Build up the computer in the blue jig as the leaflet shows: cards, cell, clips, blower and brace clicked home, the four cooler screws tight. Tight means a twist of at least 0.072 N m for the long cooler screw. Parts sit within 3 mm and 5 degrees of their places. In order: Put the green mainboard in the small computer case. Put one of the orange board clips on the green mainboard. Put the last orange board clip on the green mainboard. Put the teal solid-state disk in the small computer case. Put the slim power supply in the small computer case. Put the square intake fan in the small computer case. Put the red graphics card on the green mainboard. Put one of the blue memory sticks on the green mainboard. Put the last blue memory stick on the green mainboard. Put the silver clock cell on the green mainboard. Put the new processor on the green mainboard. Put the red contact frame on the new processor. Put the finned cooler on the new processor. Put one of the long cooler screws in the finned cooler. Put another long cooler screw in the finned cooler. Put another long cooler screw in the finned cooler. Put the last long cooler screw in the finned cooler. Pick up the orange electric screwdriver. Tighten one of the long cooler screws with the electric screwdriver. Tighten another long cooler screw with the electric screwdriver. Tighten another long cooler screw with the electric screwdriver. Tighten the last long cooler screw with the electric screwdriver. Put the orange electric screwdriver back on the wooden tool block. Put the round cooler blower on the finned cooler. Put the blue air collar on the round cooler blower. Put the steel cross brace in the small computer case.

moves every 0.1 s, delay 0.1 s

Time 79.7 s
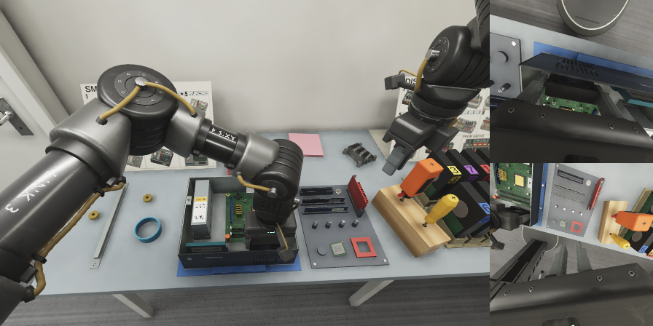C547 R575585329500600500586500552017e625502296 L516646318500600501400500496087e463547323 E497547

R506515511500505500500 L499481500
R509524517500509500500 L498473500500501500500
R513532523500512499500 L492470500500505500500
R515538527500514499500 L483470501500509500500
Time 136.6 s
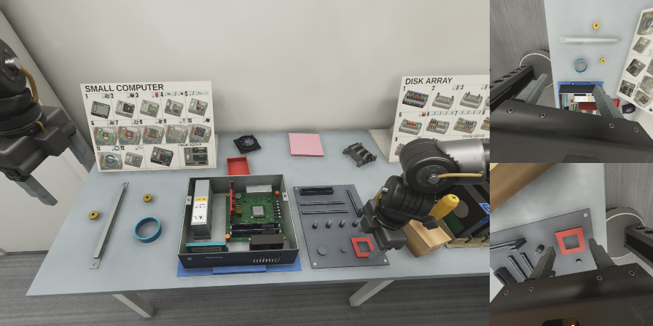C547 R584652320500600500503500400063e633551305 L419585322500600500519500598087e373501284 E497547

hold
hold
R500502500
R500506500
R500511500500501500500
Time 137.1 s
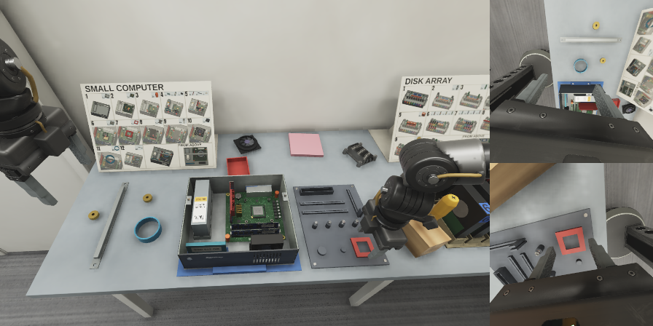C547 R584652321500600500503500400063e633551305 L419585322500600500519500598087e373501284 E497547

R500514500
R500512500
R500508500
R500503500
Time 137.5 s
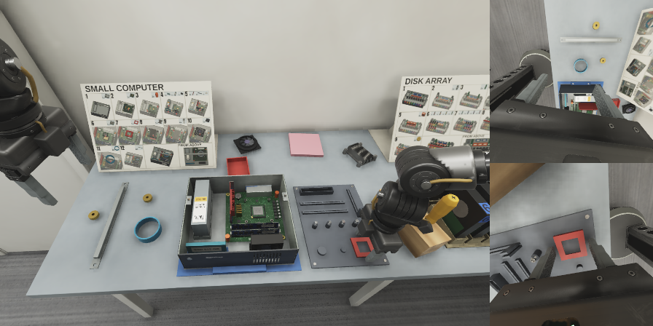C547 R584657321500600500502500400063e633554306 L419585322500600500519500598087e373501284 E497547

hold
hold
R500500500500500500481
hold
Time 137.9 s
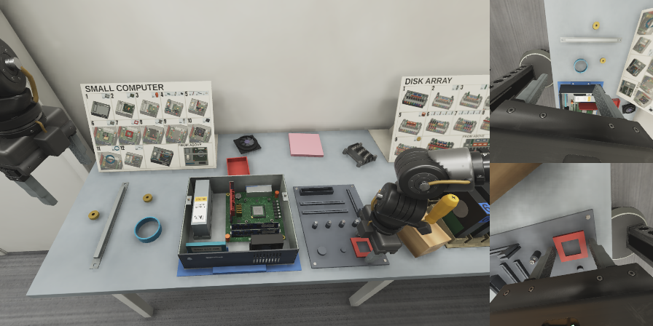C547 R584658321500600500503500400063e633555306 L419585322500600500519500598087e373501284 E497547

hold
hold
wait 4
R500497499
R499492500
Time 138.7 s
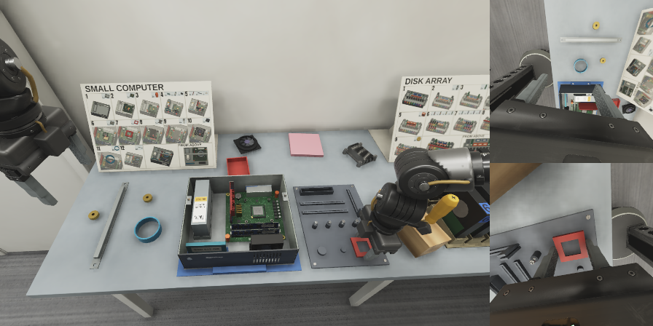C547 R584658321500600500503500400053e632555306 L419585322500600500519500598087e373501284 E497547

R494483502
R488475505
R477470509
R467469512
